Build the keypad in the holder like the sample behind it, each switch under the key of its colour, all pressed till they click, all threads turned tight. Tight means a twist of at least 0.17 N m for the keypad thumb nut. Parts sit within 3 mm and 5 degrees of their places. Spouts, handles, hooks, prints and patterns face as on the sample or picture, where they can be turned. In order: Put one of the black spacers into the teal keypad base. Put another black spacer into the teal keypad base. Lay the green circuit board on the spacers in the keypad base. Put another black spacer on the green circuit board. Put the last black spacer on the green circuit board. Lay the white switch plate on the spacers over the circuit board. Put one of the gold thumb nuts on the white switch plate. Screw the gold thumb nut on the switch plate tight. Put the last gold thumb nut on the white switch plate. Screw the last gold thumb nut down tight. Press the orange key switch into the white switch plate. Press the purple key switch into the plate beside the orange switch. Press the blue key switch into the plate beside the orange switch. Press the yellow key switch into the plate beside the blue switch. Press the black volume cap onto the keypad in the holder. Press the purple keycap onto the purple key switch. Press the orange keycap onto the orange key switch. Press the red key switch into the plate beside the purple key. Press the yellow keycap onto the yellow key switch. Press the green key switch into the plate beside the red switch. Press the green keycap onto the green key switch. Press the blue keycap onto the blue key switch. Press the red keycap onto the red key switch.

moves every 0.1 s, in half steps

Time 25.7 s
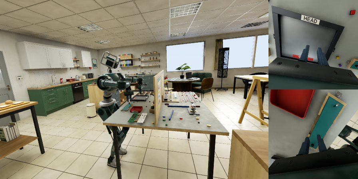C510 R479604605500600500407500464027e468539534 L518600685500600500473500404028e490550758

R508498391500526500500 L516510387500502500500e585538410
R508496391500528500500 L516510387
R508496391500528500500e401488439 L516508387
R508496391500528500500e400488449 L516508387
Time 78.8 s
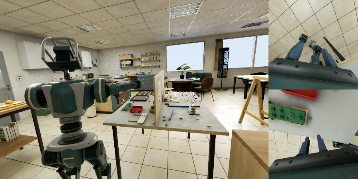C510 R451595566500600499515499401026e503536514 L360601517500600499588500547066e285551511

B464510458
B452514444
B444517434
B441518430
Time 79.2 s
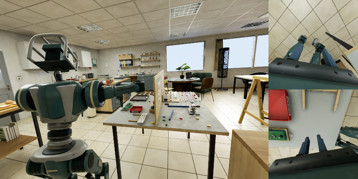C510 R465595538500600499501499400026e509536477 L368601502500600500594500534066e292551507

B443518433
B448516439
B457513449
B470509463
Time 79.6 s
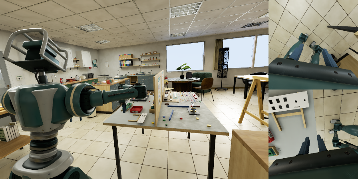C510 R476595496500600500481500402026e508536433 L374601481500600500599500515066e300551501

B484504480
B496499490
B502493485
B503486470
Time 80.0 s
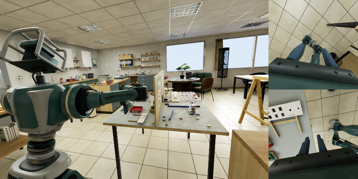C510 R480595490500600500477500403026e508536422 L378601479500600500599500510066e304551501

B501479454
B500474441
B500471431
B501469427
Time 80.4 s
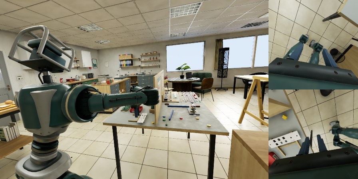C510 R505595467500600500460500408026e520536398 L402601475500600500600500493066e331551509

B501468427
B501469429
B501473437
B501477446
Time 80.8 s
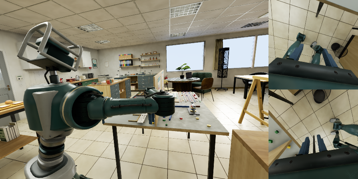C510 R528595437499600500443500418026e529536366 L429601465500600500596500473066e366551512

B501483459
B500490475
B501496491
R497500503499500499500 B506498500
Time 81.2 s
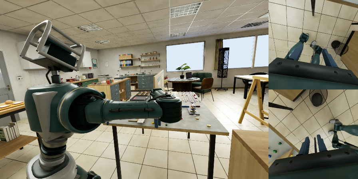C510 R534595427499600500438500422026e530536352 L436601461500600500595500467066e381551512

R499500501 B516496502
B526492502
B536488503
B545485503
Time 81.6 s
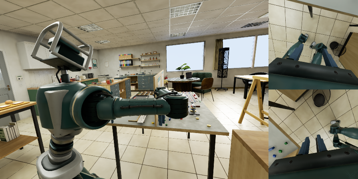C510 R542595433500600500438500421026e539536359 L444601466500600500595500468066e388551517

B552484503
B558482504
B562481504
B566479504
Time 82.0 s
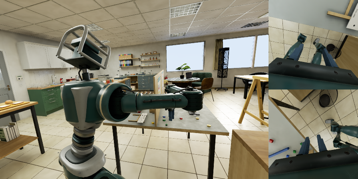C510 R565595450500600500439500421026e560536373 L467601482500600500595500469066e408551530

B567479504
B567479505
B565480505
B561481505
